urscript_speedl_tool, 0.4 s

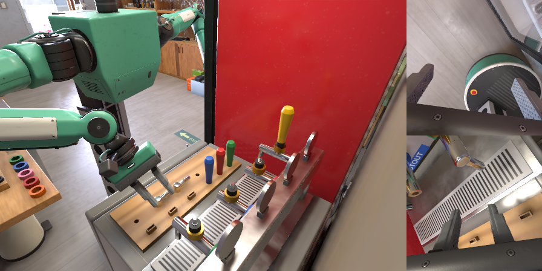R -102 409 369, 56 81 -17, -80 47 -38, 38. L 53 599 1248, 0 100 -1, 2 -1 -100, 110. Base. Camera 1431, 0 55 84, 100 1 0

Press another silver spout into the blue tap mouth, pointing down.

speedl(in_tool([-0.073, 0.015, 0.009, 0.05, -0.34, 0.60]), a=5) # right
rq_move(167) # right
speedl(in_tool([0.000, 0.000, 0.000, 0.00, 0.00, 0.00]), a=5) # left
rq_move(0) # left
set_base([0.000, 0.000, 0.000])
